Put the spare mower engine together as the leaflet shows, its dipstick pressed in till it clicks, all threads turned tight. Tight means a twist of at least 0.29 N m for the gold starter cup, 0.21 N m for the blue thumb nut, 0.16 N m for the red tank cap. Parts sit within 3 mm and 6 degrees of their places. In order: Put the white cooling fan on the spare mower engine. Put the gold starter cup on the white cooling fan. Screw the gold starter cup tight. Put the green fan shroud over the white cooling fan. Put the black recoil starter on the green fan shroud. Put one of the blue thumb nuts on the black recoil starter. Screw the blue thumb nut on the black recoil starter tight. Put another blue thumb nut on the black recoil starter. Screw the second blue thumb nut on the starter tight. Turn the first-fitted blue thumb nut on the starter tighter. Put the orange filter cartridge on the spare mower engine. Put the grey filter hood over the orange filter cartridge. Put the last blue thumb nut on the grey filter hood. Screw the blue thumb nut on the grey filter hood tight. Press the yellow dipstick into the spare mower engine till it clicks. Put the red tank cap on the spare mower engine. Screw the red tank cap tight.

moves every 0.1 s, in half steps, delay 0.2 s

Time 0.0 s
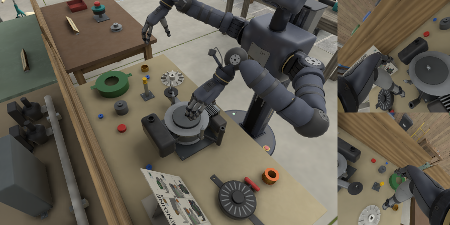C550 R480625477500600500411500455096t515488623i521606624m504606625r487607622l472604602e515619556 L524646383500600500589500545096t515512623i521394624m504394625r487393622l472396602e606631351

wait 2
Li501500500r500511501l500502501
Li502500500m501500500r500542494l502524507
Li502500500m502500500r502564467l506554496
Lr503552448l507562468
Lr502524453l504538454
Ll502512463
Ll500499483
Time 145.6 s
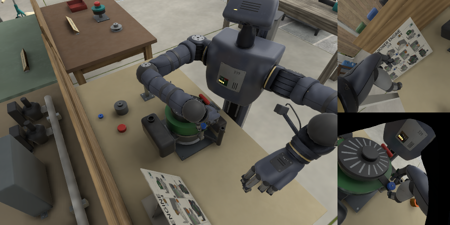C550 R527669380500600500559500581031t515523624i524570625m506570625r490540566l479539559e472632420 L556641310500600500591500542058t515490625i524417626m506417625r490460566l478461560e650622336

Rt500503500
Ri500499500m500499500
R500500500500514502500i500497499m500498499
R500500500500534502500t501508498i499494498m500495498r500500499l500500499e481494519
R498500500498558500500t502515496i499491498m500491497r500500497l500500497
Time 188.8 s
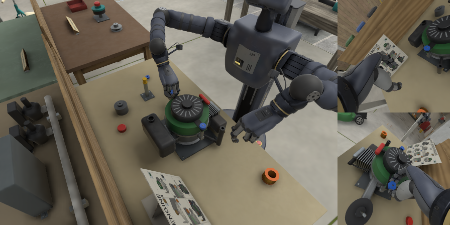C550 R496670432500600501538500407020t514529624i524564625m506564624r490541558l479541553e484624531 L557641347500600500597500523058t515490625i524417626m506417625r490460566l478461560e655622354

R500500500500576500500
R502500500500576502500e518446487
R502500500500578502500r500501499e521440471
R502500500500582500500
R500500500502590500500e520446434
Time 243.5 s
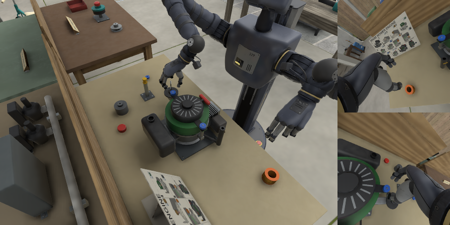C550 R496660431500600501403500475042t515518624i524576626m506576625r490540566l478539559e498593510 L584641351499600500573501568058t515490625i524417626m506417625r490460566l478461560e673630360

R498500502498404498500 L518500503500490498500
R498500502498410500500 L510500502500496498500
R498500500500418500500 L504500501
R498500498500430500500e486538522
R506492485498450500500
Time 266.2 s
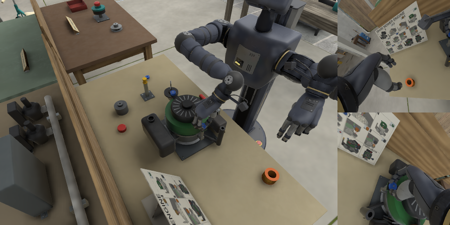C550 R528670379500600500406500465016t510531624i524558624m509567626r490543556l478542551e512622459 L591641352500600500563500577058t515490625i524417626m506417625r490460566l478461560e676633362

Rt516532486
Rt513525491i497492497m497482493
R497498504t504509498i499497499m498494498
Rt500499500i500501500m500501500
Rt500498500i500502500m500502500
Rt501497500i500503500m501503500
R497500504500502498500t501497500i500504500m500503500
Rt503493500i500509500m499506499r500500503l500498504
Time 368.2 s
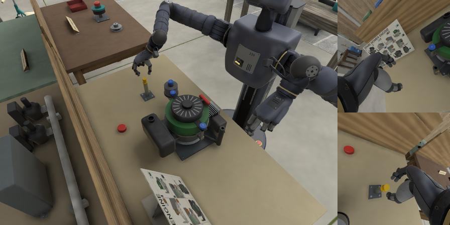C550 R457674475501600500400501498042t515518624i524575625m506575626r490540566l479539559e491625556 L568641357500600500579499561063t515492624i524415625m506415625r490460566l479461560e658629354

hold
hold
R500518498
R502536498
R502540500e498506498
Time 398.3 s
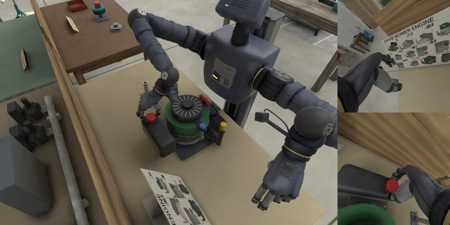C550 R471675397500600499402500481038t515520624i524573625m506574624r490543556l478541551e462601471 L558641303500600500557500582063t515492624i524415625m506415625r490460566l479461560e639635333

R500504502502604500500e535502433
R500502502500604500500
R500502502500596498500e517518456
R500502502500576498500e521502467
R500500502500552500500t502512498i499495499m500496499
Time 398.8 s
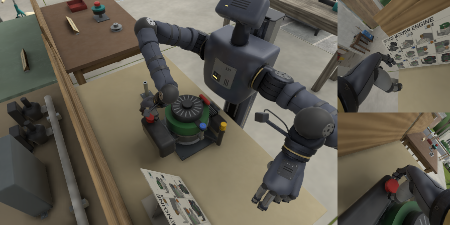C550 R471675397499600499430500571038t514520624i524573625m506574625r490543556l478541551e471602452 L558641303500600500557500582063t515492624i524415625m506415625r490460566l479461560e639635333

R500500502500526500500t500502500i500499500m500499500
R500502502500508498500t500499500i500501500m500501500
Rt500498500i500503500m500503500
R500500500t500497500i500504500m500504500
Rt500495500i500505500m500505500r500499501l500499501
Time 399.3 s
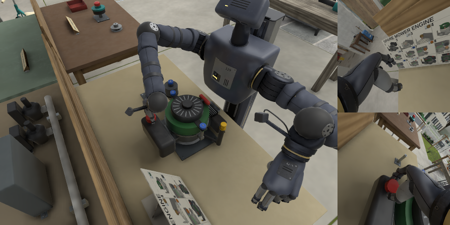C550 R471675397500600500465500594041t514518625i524574625m506574625r490543556l478541551e473603448 L557641303500600500557500582063t515492624i524415625m506415625r490460566l479461560e639635333

R500500500r500497503l500499504
Rt501497500r500498506l500499503
R500500500500492500500t501499500i499501500l501499506
R502496498500476500500t501500500r500500503
R500496498500450500500r500500502l501499504e504478515
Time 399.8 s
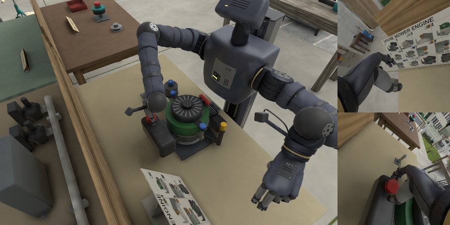C550 R471676397500600500465500594052t514513624i524579625m506580625r490540559l478540554e473603448 L557641303500600500557500582063t515492624i524415625m506415625r490460566l479461560e639635333

R500496502500420500500r500500502l500500502
R502496502500400500500m500500501r500500502
R502498502500394500500r500500502l500500501e483474558
R500500502500394500500r500500502
R500498502500394500500
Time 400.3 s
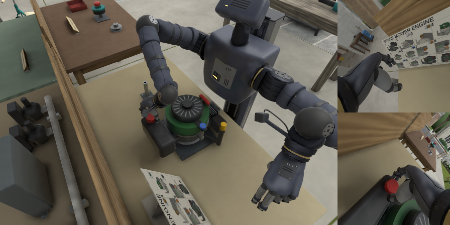C550 R471675397500600500419500558052t515513624i523580625m506580625r490540564l478539559e472598454 L558641303500600500557500582063t515492624i524415625m506415625r490460566l479461560e639635333

R500496500498394500500e464500589
R500498502498394500500
R500500502500394500500e462524599
R498500502500394500500
R498498502500402500500
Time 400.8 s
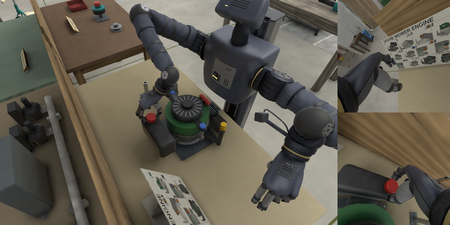C550 R471674397500600500408500460052t515513624i523580625m506580626r490540566l478539560e463597476 L557641303500600500557500582063t515492624i524415625m506415625r490460566l479461560e639635333

R498500502500414500500e480536566
R496500499498422498500
R496500499498428498500
R498500500500430500500
R498500500500428500500
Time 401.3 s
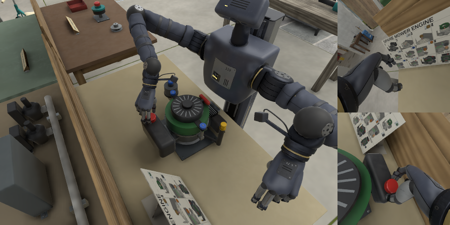C550 R471674398500600500474500404052t515513624i523580625m506580626r490540566l478539560e455607497 L557641303500600500557500582063t515492624i524415625m506415625r490460566l479461560e639635333

R498498500500424500500
R498500500500420500500
R500500500500416500500
R500500500500406500500
R500500500500396500500e497532418
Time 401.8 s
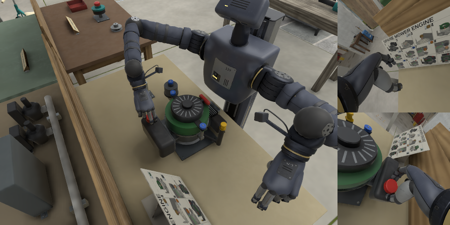C550 R471674397500600500543500410052t515513624i523580625m506580626r490540566l478539560e450622497 L557641303500600500557500582063t515492624i524415625m506415625r490460566l479461560e639635333

R500502498500394500500
R500502498500394502500e514514401
R500502500500392502500
R500500500500398502500t500505500i500495501m500494500e527500407
R500502498502426502500
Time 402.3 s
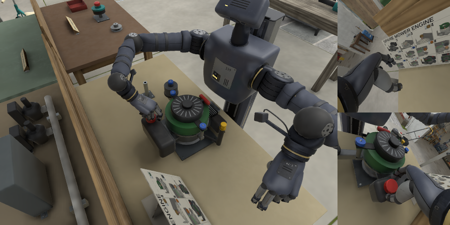C550 R471674397500600500599500484052t515513624i523580625m506580626r490540566l478539560e451631475 L557641303500600500557500582063t515492624i524415625m506415625r490460566l479461560e639635333

R500504500502454502500t500505500i500495500m500494500
R498504502502478502500t500505500i500494500m500495500
Rt500499500i500498500m500499500
Rt500507499i500495499m500496498r500500499l500500499
R498500500500508500500t501515497i499491498m500492497r500500497l501500497
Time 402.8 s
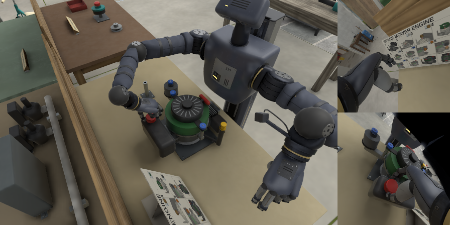C550 R471674397501600500590499543042t515518625i523575626m506574626r490540566l478539560e456632460 L558641303500600500557500582063t515492624i524415625m506415625r490460566l479461560e639635333

R498500500500526500500t501520496i499489498m500490497
R498500502500550502500i499489498m500490497r500500497e484496540
R498500502500576502500t502520496i499488498m500488497r500500497l501500497
R498500502500596500500e476494589
R498500502498604500500r500500497
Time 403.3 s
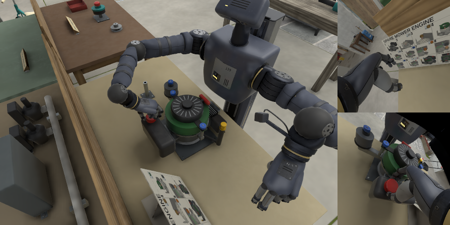C550 R471675397500600500597500524039t515520624i524574626m506573625r490540563l479539557e454632464 L557641303500600500557500582063t515492624i524415625m506415625r490460566l479461560e639635333

R498500502498606500500r500501497l500500498e486482599
R498502502500606500500
R500502502500602500500r500501498l500501498e503464582
R500500502498594500500e511450560
R500500502498586500500r499501498l500501498e518436543
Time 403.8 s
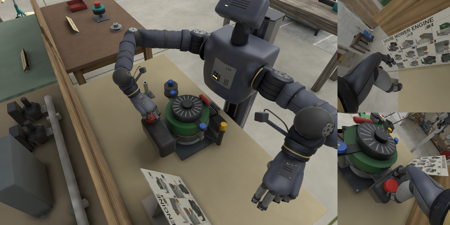C550 R471675397500600501576501435039t515520624i524573626m507573625r490540558l479539554e449628489 L557641303500600500557500582063t515492624i524415625m506415625r490460566l479461560e639635333

R500500502498578500500
R502500502500572500500
R502502502500570500500t503520495i498488497r500502499l500501499e525434494
R502502502500572500500e519454485
R502502502500574500500e502494474
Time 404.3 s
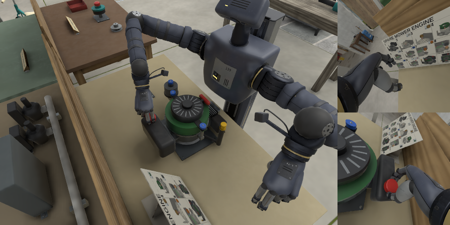C550 R471675397500600500506500400039t515519624i524573626m507573625r490541556l478541551e453612499 L557641303500600500557500582063t515492624i524415625m506415625r490460566l479461560e639635333

R502502500500578500500e494512463
R502502500502586500500
R502500500502598500500
R502500498502604502500
R502502498502604502500e534472398
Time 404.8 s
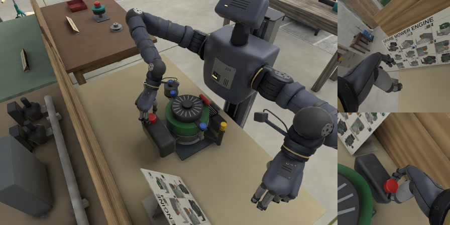C550 R471675397501600500437500422039t515519624i524573625m507573625r490543556l478542551e455607490 L557641303500600500557500582063t515492624i524415625m506415625r490460566l479461560e639635333

R502502500502604500500e540476401
R502500498502604500500t505521496i498489498m499490497e543480408
R502502498502604500500
R502502498500604500500e532510426
R500502498500604498500
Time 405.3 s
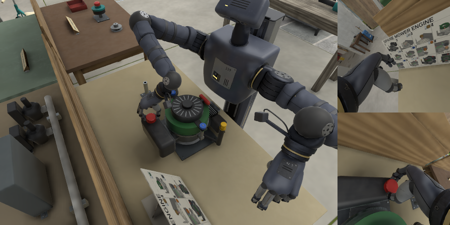C550 R471675397500600500400500510039t515519624i524573625m506572625r490543556l478542551e465600464 L557641303500600500557500582063t515492624i524415625m506415625r490460566l479461560e639635333

R500502498502604498500e523518447
R500502498502586498500e527504458
R500502498500564500500t503518496i499491498m500492497
R500500498500538500500t501507499i500496499m500496499
R500500498500516498500t500499500i500501500m500501500
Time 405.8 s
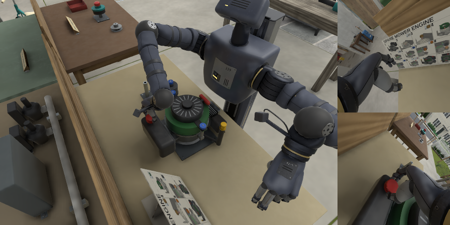C550 R471675397500600500449500586039t515519624i523573626m505572625r490543556l478542551e472603449 L557641303500600500557500582063t515492624i524415625m506415625r490460566l479461560e639635333

Rt500498500i500501500m500501500
Rt501497500i500503500m500502500
Rt501496500i500504500m500503500
Rt500495500i500506500m500506500r500499504l500499503
Rt500497500i500504500m501506500
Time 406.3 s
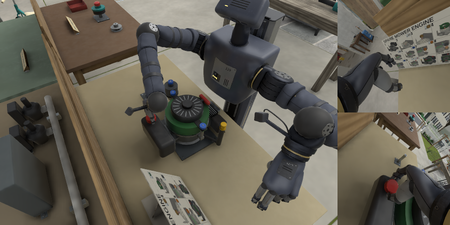C550 R471675397499600500465500594043t515517624i523575626m505575625r490543556l478542551e473604448 L557641303500600500557500582063t515492624i524415625m506415625r490460566l479461560e639635333

R500500500500498500500m501503500r500498507l501498506
R500498500500486500500l501499503
R500496500500468500500r500500504l500500502
R500496500500436500500r500500502l500500502e501476520
R502498502500408500500t500501500r500500502
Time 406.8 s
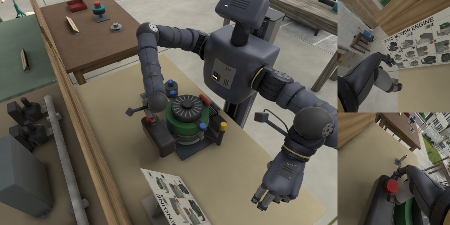C550 R471675397500600500461500592053t515513624i523581626m506581626r490541562l479539556e473604448 L557641303500600500557500582063t515492624i524415625m506415625r490460566l479461560e639635333

R502498502500398500500
R500498502500394500500r500500502l500500502e480476562
R500500502500394500500r500499501
R500500502500394500500
R500500500500394500500l501500501e464506589
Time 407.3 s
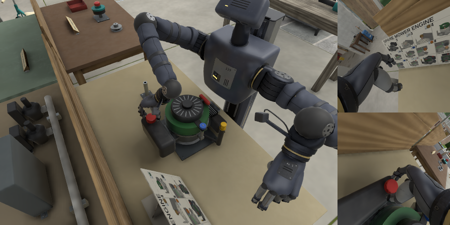C550 R471675397500600500405500533052t515513624i523581626m506581626r490541565l478539558e470597459 L557641303500600500557500582063t515492624i524415625m506415625r490460566l479461560e639635333

R500498502500394500500
R500498502500396500500e462530599
R500500502500396498500
R498500502500406500500e480530578
R496500499498418500500e489520557
